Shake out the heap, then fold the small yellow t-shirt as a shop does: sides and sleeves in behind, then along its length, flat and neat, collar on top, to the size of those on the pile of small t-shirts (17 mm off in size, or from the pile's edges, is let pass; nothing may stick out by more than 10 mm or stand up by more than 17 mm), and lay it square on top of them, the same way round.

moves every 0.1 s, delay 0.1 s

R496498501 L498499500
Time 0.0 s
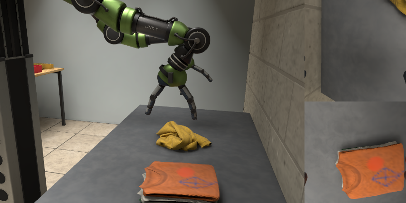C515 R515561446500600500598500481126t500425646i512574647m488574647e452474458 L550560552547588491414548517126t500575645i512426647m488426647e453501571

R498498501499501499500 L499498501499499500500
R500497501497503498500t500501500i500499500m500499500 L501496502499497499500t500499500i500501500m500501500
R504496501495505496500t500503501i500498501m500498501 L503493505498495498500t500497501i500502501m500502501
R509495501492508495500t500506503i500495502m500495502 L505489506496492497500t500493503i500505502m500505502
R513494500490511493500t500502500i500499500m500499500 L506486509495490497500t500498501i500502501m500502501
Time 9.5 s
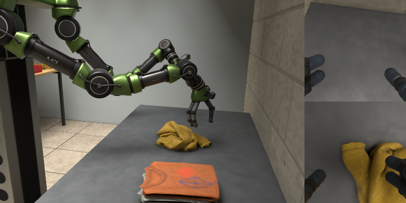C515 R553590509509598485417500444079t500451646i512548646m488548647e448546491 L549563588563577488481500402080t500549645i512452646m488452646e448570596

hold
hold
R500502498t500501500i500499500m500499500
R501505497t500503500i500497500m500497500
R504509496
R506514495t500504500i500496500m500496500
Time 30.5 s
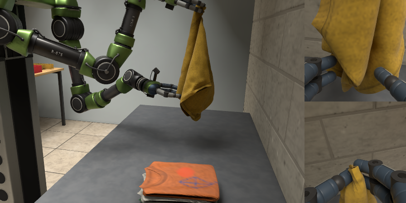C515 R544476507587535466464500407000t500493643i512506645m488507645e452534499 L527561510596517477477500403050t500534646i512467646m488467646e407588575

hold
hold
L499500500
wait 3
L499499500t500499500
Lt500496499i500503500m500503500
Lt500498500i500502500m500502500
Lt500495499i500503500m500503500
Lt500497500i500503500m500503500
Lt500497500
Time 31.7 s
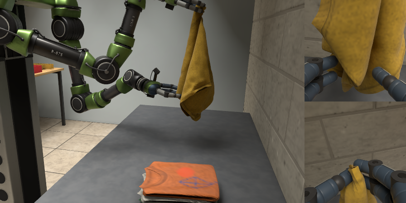C515 R544476507587535466464500407000t500493643i512506645m488507645e452534499 L527561510596517477477500403044t500530645i512470646m488470646e407588575

Lt500492499i500507499m500507499
Lt500499500i500501500m500501500
Lt500500501i500502500m500502500
Lt500499500i500501500m500501500
Lt500498500i500502500m500502500
Lt500496499i500502500m500502500
Lt500491498i500506499m500506499
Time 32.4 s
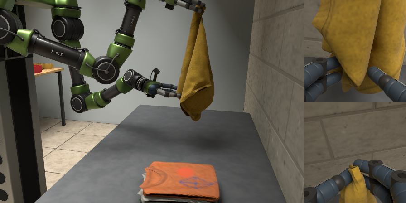C515 R544476507587535466464500407000t500493643i512506645m488507645e452534499 L527561510596517477477500403033t500525645i512475646m488475646e407588575

Lt500499500i500501500m500501500
Lt500496499i500504499m500504499
Lt500502501i500499501m500499501
Lt500496499i500503499m500503499
Lt500502501i500501501m500501501
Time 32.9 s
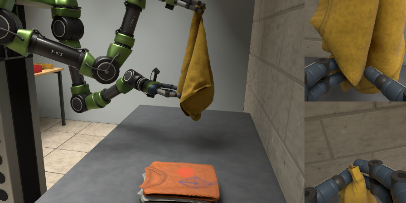C515 R544476507587535466464500407000t500493643i512506645m488507645e452534499 L527561510596517477477500403023t500519644i512479646m488479646e407588575

Lt500498500i500502500m500502500
Lt500495499i500504499m500504499
Lt500490497i500507498m500507498
Lt500488495i500510497m500510497
Lt500488495i500510497m500510497
Lt500490496i500509497m500509497
Lt500492497i500508498m500508498
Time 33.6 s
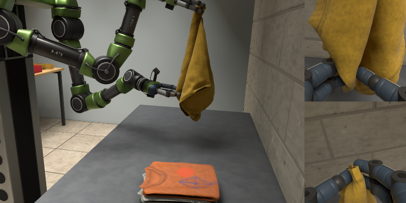C515 R544476507587535466464500407000t500493643i512506645m488507645e452534499 L527561510596517477477500403000t500506639i512490643m488490643e407588575

Lt500493498i500507498m500507498
Lt500492497i500508498m500508498
Lt500491496i500509497m500509497
Lt500490496i500510497m500510497
Li500510496m500510496
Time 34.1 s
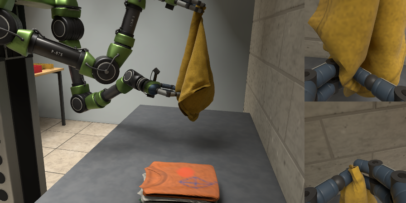C515 R544476507587535466464500407000t500493643i512506645m488507645e452534499 L527561510596517477477500403000t500504640i512492644m488492644e407588575

Lt500489495
Lt500488494i500511495m500511495
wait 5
R498500498 L501499505
R497502497500499500500 L503498512501500500500
R496504494500498500500 L506496522501500501500
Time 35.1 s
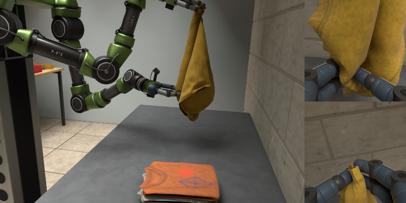C515 R544476507587535466464500407000t500493643i512506645m488507645e452534499 L527561510596517477477500403000t500504641i512492644m488492644e407588575

R495506492 L509494531
R495509490500497500500 L512491539501500502500
R494510488500497500500 L514488545
R493511487500497500500 L515485548501499503500
R493512486500497500500 L515483548
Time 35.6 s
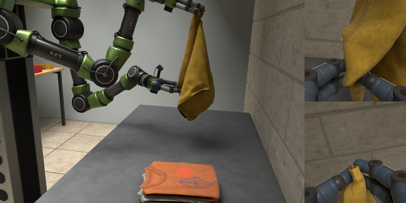C515 R542479504588535469466500406000t500493643i512506645m488507645e452538496 L531559522596519477477501403000t500504641i512492644m488492644e409588577

R493512486500496500500 L515479548500499503500
R493512485500496500500 L515477547500500503500
R493513484500496500500 L515473546501500503500
R493513484500497500500 L515469544501500503500
R492513484500497500500 L514465541501500503500
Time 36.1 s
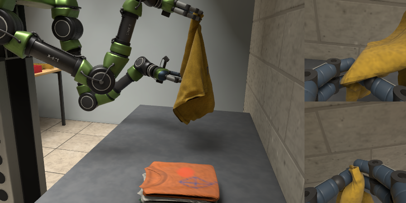C515 R540484499590535473471500404000t500493643i512506645m488507645e450543490 L537551541595523478477500403000t500504641i512492644m488492644e417586580

R492513485500496500500 L514463538501500503500
R492512485500496500500 L513460536501499503500
R493513484500496500500 L513457533501499503500
R493512485500496500500 L512453530501499503500
R493513484 L511451526501500503500
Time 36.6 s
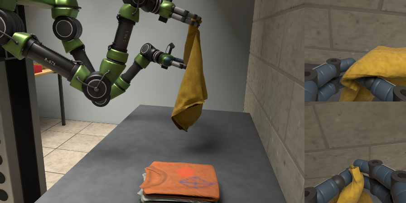C515 R538490493591535478476500403000t500493643i512506645m488507645e447549483 L544536557594527478477500403000t500504641i512492644m488492644e435579585

R492512485500497500500 L509449520501500503500
R492512485500497500500 L508448515501500503500
R492512486500496500500 L508446511
R493511486 L507446508501500502500
R494511487500497500500 L506449505500500502500
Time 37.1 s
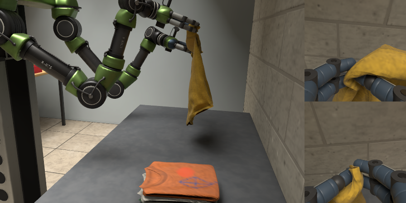C515 R536495488592535481480500402000t500493643i512506645m488507645e444553479 L548518564593531478477500403000t500504641i512492644m488492644e449570589

R494509488500497500500 L505453503500500502500
R495507490 L503461502
R496505493500498500500 L502469501500500501500
L500480500
R498501497
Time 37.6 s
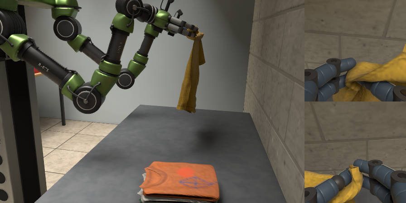C515 R534498484592535484483500401000t500493643i512506645m488507645e442556475 L550502566592534478477500403000t500504641i512492644m488492644e461558591

hold
hold
hold
hold
hold
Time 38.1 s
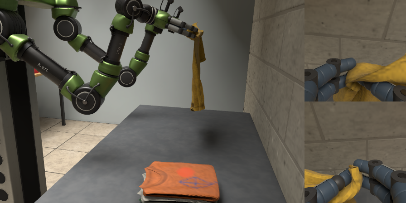C515 R534499483593535485484500401000t500493643i512506645m488507645e442557474 L550499566592534478477500403000t500504641i512492644m488492644e463556591

hold
hold
hold
hold
hold
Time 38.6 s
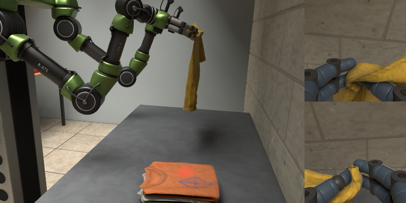C515 R534499483593535485484500401000t500493643i512506645m488507645e442557474 L550499566592534478477500403000t500504641i512492644m488492644e463556591

hold
hold
hold
hold
hold
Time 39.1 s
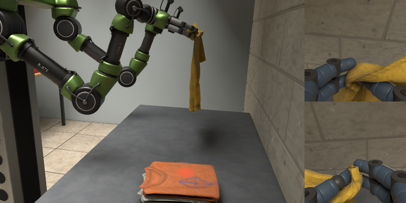C515 R534499483593535485484500401000t500493643i512506645m488507645e442557474 L550499566592534478477500403000t500504641i512492644m488492644e463556591

hold
hold
hold
hold
hold
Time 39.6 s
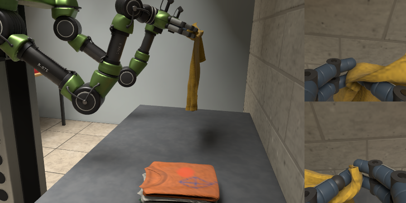C515 R534499483593535485484500401000t500493643i512506645m488507645e442557474 L550499566592534478477500403000t500504641i512492644m488492644e463556591

hold
hold
hold
hold
hold
